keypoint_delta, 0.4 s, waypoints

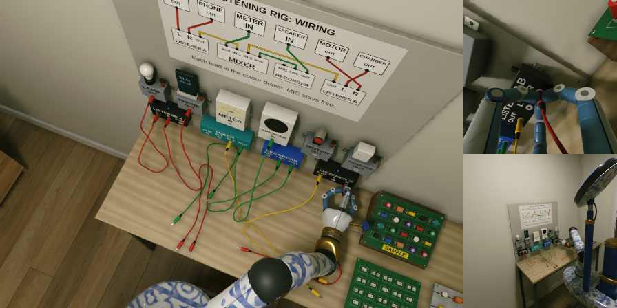R 377 1171 361, 37 6 93, -3 100 -6, 7, tips 0 -9 131, 10 6 130, -11 7 130. Base. Camera 1282, 1 93 38, 100 -1 0

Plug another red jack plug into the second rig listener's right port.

R502501505500507499500494500t500514489i481489483m519488483 B500500500
